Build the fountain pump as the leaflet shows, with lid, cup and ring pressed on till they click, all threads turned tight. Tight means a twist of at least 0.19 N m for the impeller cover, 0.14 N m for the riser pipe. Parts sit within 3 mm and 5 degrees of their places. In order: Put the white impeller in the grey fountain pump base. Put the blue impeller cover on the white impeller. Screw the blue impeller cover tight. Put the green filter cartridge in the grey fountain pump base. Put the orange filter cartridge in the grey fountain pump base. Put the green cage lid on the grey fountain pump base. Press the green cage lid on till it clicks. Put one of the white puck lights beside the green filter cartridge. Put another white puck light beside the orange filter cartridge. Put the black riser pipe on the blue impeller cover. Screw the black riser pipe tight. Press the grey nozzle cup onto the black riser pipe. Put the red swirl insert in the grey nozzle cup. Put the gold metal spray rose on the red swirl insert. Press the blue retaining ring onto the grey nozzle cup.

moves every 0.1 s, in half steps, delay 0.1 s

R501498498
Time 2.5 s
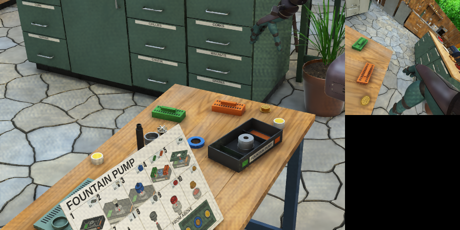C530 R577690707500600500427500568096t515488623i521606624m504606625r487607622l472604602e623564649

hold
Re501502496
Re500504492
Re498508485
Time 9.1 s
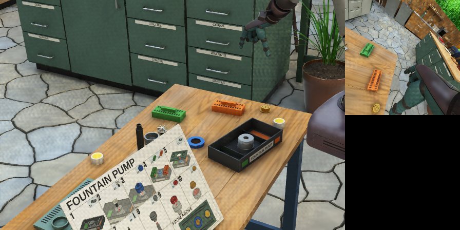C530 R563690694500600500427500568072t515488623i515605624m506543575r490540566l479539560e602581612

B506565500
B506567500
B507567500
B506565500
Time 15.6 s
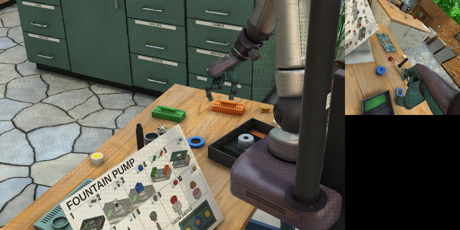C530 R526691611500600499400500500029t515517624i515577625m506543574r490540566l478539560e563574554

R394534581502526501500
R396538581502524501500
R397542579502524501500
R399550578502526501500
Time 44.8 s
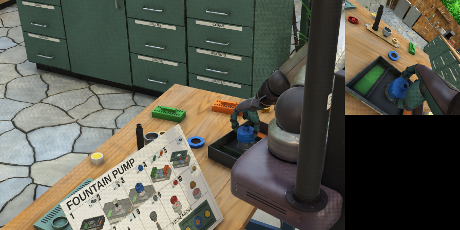C530 R550732626500600500430500572051t514511624i523577625m507577625r491536564l480537558e621613581

R502502499500640500500e491592564
R502502499500640500500
R503502497501642498500e432578589
R503502497501640498500
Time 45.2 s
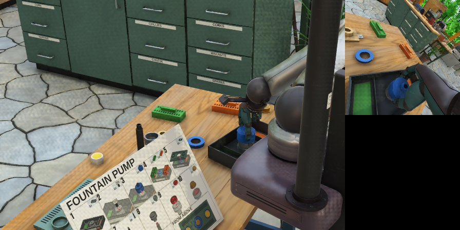C530 R551732627499600500504500600051t514511624i523577625m507578625r491536564l480537558e622627589

R501502496501640498500e416576576
R501502496501640498500
R501502496499640498500e423546551
R502502494499640498500e420512540
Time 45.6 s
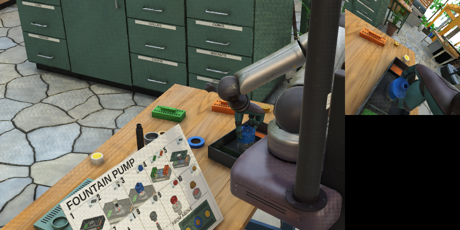C530 R551732627499600500576500565051t513511624i523577625m506578625r491536564l480537558e610639602

R499502496498640499500e424480528
R499502496498640499500
R499502496500640500500
R499502496500640500500
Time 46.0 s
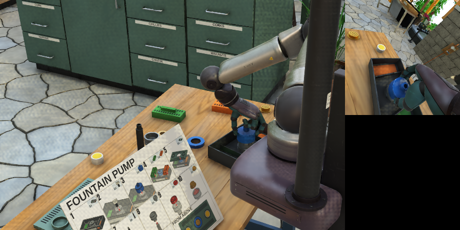C530 R551733626500600500600500490051t514512624i523577625m507578625r491536564l480537558e598639607

R499502498500640500500
R499502498499634502500
R499502498498596501500
R498502499499554502500
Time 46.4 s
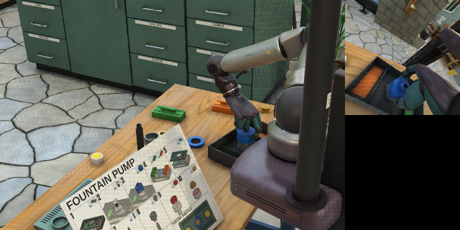C530 R551733626500600500562500422051t514512624i524578625m507578625r491536564l480537558e600644607

R498502499500520500500
hold
hold
hold
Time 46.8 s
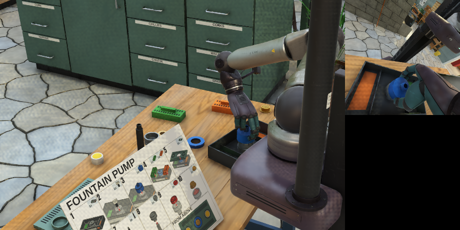C530 R551733626500600500543500410051t514512624i524578625m507578625r491536564l480537558e603645606

Rt501520497i499491499m500490498r500499501l500499501
Rt499500500i500499500m500499500r500500499l500500501
Rt500498500i500502500m500502500r500500499l500501500
Rt500496500i500504500m500504500r500500499l500501499
Rt501491500i500510500m500510500r500501501l500501500
Rt501492500i500511500m500510500r500503502l500501501
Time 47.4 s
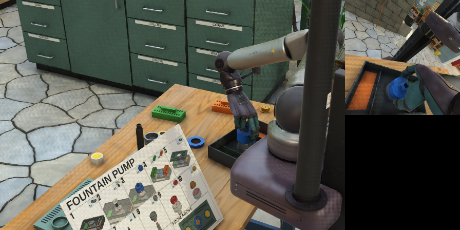C530 R551733626500600500543500410058t514509624i524582625m507582625r491536563l479537558e603645606

Rt501497500i500506500m500505500
Ri500501500r499503502l500501501
R501498496500476500500t500502500i500498500r499501501
R501498496500434500500t500502500r499501501e477490508
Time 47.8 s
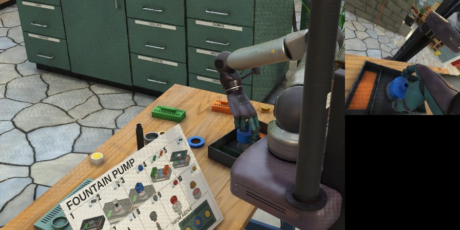C530 R551733626500600500543500410071t515504624i524590625m507589625r490539566l479539559e603646606

R501498498500394500500
R499498498500372500500
R499498498501364498500e472460503
R499496498501362498500
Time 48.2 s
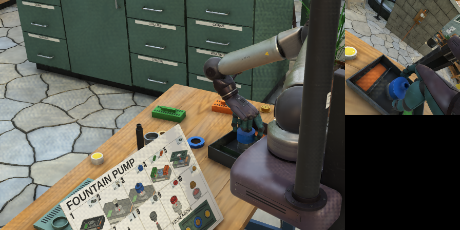C530 R551733626499600500586500450069t515505624i524589625m507589625r490540566l479539559e598642607

R501498498501362498500e503454488
R501496498500362500500
R501498498500362500500
R499498498500362500500e541442464
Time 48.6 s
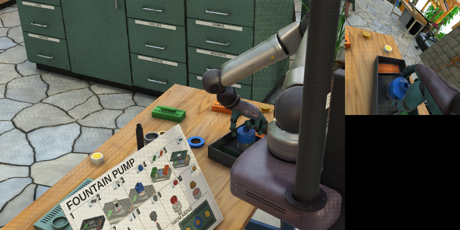C530 R551733626500600500596500528069t515505624i524588625m507589625r490540566l479539559e597635606

R499498496502362501500
R499498496502362501500e568446442
R499498496502362501500e578446430
R499498496500362500500e580450423
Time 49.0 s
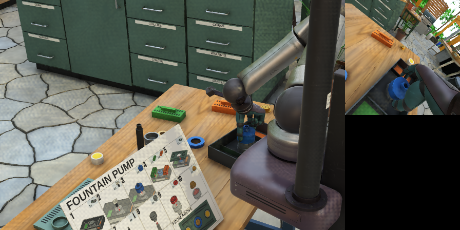C530 R551733626500600500545500589069t515505624i524588625m507589625r490540566l479539559e606624599

R501496496500362500500
R501496496502362501500
R503498497502362501500
R502498499501362502500
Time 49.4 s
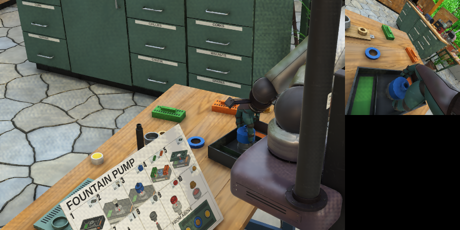C530 R550733626501600500466500594069t515505624i524588625m507589625r490540566l479539559e617615586

R504498501499362502500
R504498501499362502500e495498505
R506498502500364500500
R504498501500364500500
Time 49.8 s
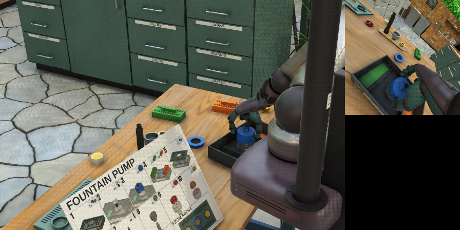C530 R550733625500600501408500540069t515505624i524588625m507589625r490540566l479539559e619611582

R503498503500362500500
R503498503498362499500
R501498502498362499500
R499498502498364499500
